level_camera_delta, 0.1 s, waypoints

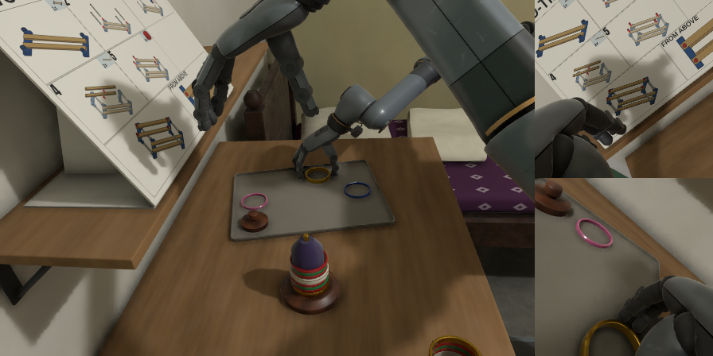R 74 598 975, -1 100 0, -99 -1 11, 76, tips 17 0 124, 28 93 125, 6 93 125, -17 93 121. L -29 185 460, 0 100 0, 99 0 -16, 96, tips 17 13 122, 29 -106 123, 6 -107 125, -18 -107 121. Camera 617, -6 53 85, 99 11 0

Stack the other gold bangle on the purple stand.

R501504500500499499501t499499500i500499500m500501500r500499500 L500500500
